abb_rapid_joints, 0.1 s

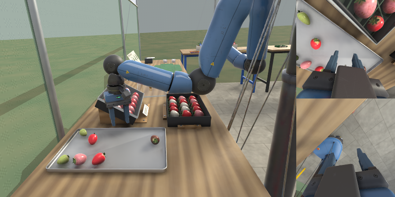R joints 36 -9 123 0 -114 -37, 308 -383 90, 0 0 -100, 1 -100 0, 71. L joints 28 12 97 0 -109 -64, 453 411 78, 0 0 -100, -58 -81 1, 45. Torso joints 767. Base. Camera -52 935 421, 54 -77 -34, -83 -55 -5
T_ROB_R: MoveAbsJ [36.2,-9.2,123.5,-0.2,-114.5,-36.5], vmax, fine, tool0;
T_ROB_R: g_MoveTo 70.5;
T_ROB_L: MoveAbsJ [27.8,11.7,97.2,0.2,-109.2,-63.5], vmax, fine, tool0;
T_ROB_L: g_MoveTo 45.4;
Set_torso [766.8];
Set_base [0.0,0.0,0.0];

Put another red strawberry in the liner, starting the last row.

T_ROB_L: MoveAbsJ [30.7,20.3,84.6,0.0,-104.6,-77.5], vmax, fine, tool0;
